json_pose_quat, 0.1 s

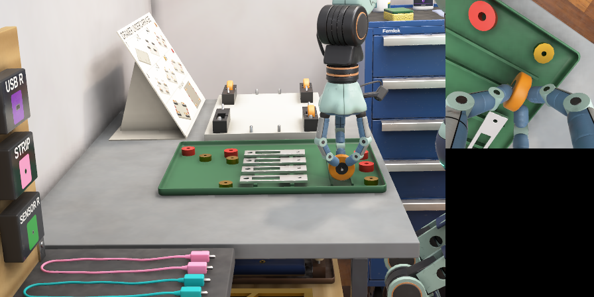R 260 474 816, 0 1 -100, -12 99 1, 18, tips 0 -18 146, 14 10 145, -13 9 145. Base. Camera 208 1843 1238, 19 -94 -28, -98 -19 -4
{"arm": {"position": [0.260, 0.474, 0.816], "rotation": [0.002, -0.058, 0.998, 0.005], "gripper": 0.018, "thumb": [0.000, -0.018, 0.146], "index": [0.014, 0.010, 0.145], "middle": [-0.013, 0.009, 0.145]}, "base": [0.000, 0.000, 0.000]}

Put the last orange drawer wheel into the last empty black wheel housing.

{"arm": {"position": [0.269, 0.465, 0.837], "rotation": [0.002, -0.036, 0.999, 0.005], "gripper": 0.003, "thumb": [0.000, -0.012, 0.144], "index": [0.010, 0.006, 0.143], "middle": [-0.009, 0.005, 0.143]}}
